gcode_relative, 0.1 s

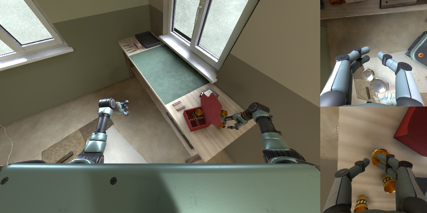R 437 -508 93, -1 24 -97, 70 69 17, 18, tips 0 -18 146, 12 17 146, -12 17 146. L 557 267 114, 36 -14 -92, -84 -48 -25, 17, tips 0 18 146, 12 -17 147, -12 -17 147. Base. Head 0 57. Camera 130 -9 848, 53 1 -85, 0 -100 -1

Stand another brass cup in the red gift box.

T1 G91 G1 X1.7 Y-0.1 Z-4.8 A0.1 B-0.4 C0.1 S18.5
T2 G91 G1 X0.0 Y0.0 Z0.0 A0.0 B0.0 C0.0 S17.7
